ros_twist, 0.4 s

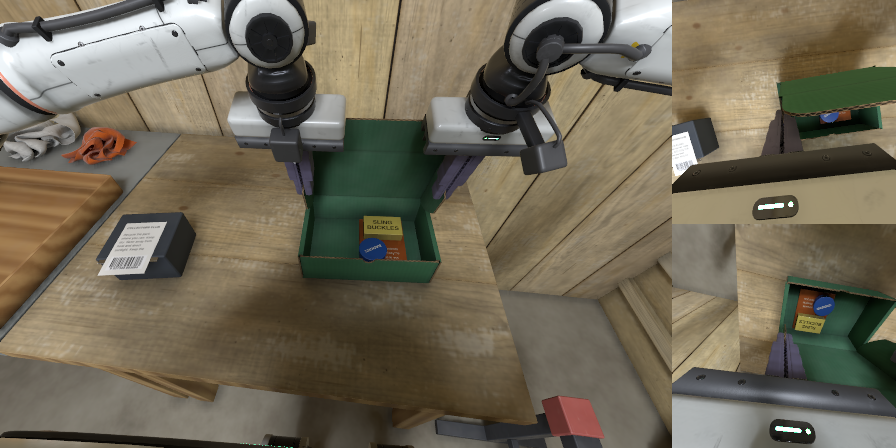R 490 -148 175, 30 0 -96, -2 100 0, 3. L 486 78 175, 29 0 -96, 0 -100 0, 3. Base. Camera 146 5 479, 65 4 -76, 6 -100 0

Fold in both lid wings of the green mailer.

right_twist: {linear: {x: -0.054, y: 0.004, z: -0.064}, angular: {x: 0.03, y: -0.49, z: -0.12}}
right_gripper: {position: 0.005}
left_twist: {linear: {x: -0.053, y: -0.004, z: -0.065}, angular: {x: -0.03, y: -0.50, z: 0.10}}
left_gripper: {position: 0.006}
cmd_vel: {linear: {x: 0.000, y: 0.000}, angular: {z: 0.000}}
